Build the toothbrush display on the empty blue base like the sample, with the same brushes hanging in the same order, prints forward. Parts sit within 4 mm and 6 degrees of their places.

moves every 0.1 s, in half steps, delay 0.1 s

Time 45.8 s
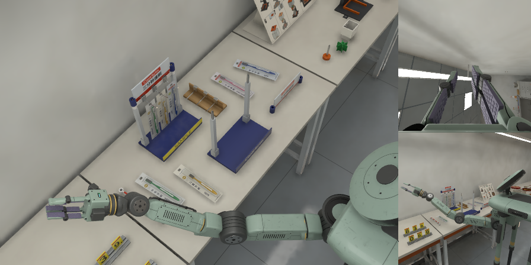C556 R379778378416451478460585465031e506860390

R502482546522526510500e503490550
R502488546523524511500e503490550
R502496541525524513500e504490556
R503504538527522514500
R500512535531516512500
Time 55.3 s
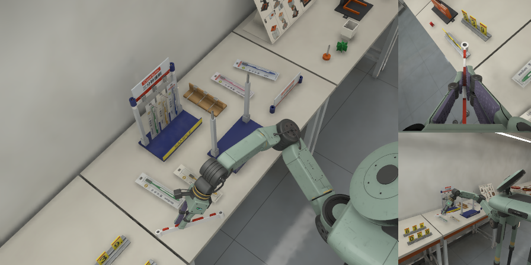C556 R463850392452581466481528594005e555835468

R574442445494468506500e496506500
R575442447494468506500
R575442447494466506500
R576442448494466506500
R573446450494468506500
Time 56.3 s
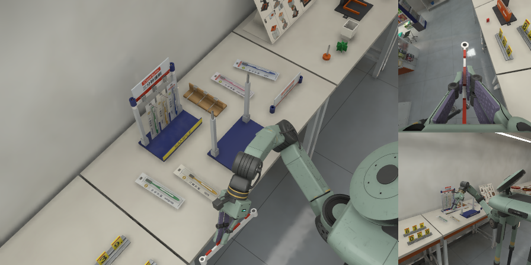C556 R497823368469573439435531569005e553834467

hold
hold
B502497500
B504493500
B507488500
B509484500
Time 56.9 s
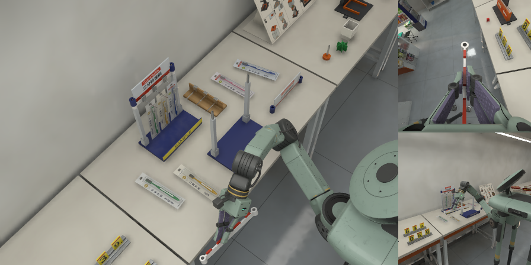C556 R498823370469573439435531569005e553834468

B512481500
B514478500
B516474500
B517470500
B519467500
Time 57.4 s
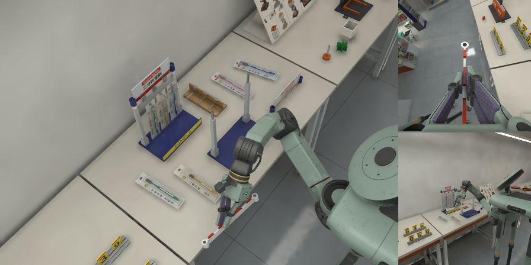C556 R499823383469573439435531569005e555834480

B521465500
B522463500
B524461500
B524459499
B526457499
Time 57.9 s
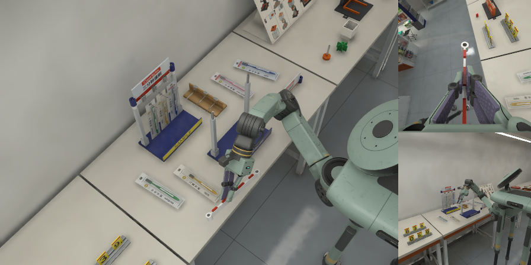C556 R503823406469573439435531569005e558834502

B526456500
B527455500
B528454500
B527455500
B527455500
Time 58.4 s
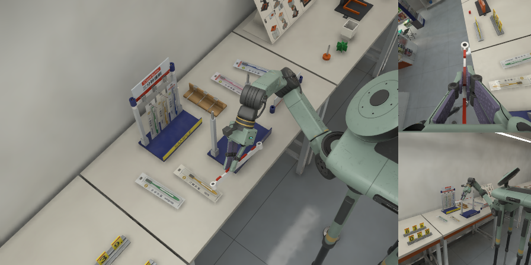C556 R507823434469572438435531569005e562834529

B527455500
B526456499
B525457499
B525458500
B523462500
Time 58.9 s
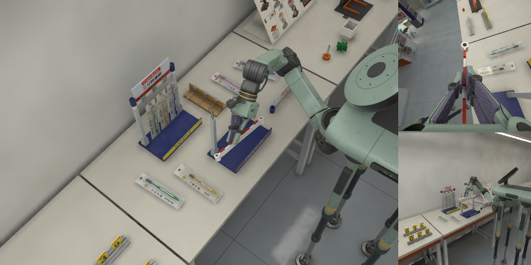C556 R511823461469572439435531569005e566835557

B522464500
B521466500
B519468500
B517471500
B515474500
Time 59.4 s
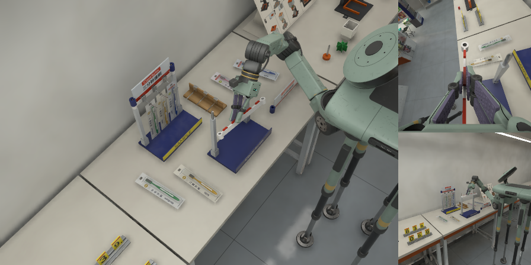C556 R514823481469572438435531569005e569834579

B514478500
B512481499
B509485499
B506488500
B504493500
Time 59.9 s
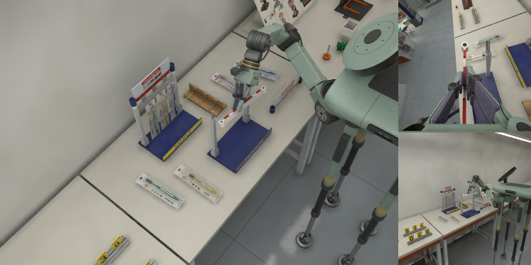C556 R516823495469572439435531570005e571835593

hold
hold
hold
hold
hold
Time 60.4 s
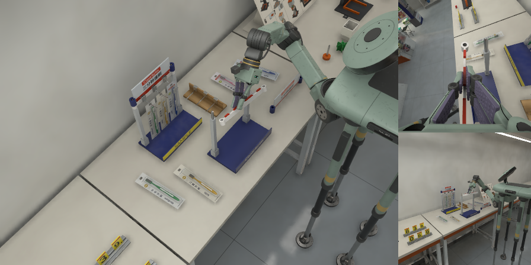C556 R516823496469573439435531570005e572834594

hold
hold
R491484505505498504500
R481468512512494512500
R473452524519488519500
R465446535521486522500
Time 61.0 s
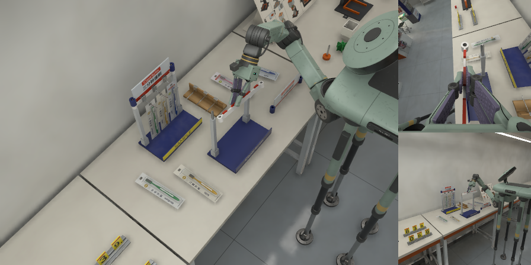C556 R513819498467574442432524569005e571832593

R464452544524486523500
R467466542523488521500
R477488528514494515500
R492510510504498507500
R497516502
